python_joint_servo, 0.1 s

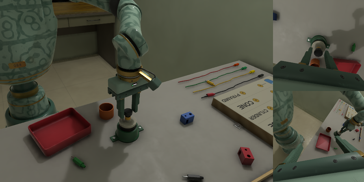R joints 68 36 -42 103 -106 108 -110, 435 -84 294, -19 72 -66, 72 56 41, 110. L joints 88 29 -92 59 -123 98 6, 600 255 99, -1 1 -100, 11 -99 -1, 40. Torso joints 367. Base. Camera 1016 7 484, -70 46 -54, 52 85 5
right.servo_j([1.183, 0.635, -0.742, 1.790, -1.847, 1.879, -1.916])
right.gripper.move(0.110)
left.servo_j([1.540, 0.513, -1.613, 1.026, -2.141, 1.719, 0.106])
left.gripper.move(0.040)
torso.move(0.367)
base.move(0.000, 0.000, 0.000)

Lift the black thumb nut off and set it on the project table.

left.servo_j([1.565, 0.512, -1.666, 1.028, -2.091, 1.686, -0.340])
